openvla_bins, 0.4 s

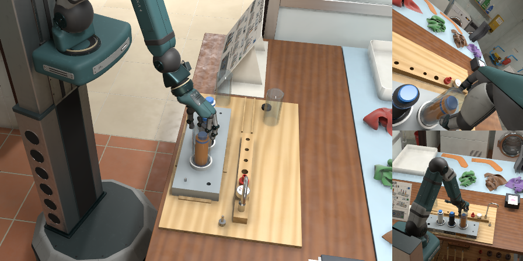R 16 0 1383, -3 75 66, 83 39 -40, 39, tips 17 11 124, 13 86 125, 6 45 69. Base. Camera 1096, 3 -75 -66

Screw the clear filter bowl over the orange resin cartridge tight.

128 128 128 128 128 128 67 109 137 127 147 119 128 128 128 128 128 128 128
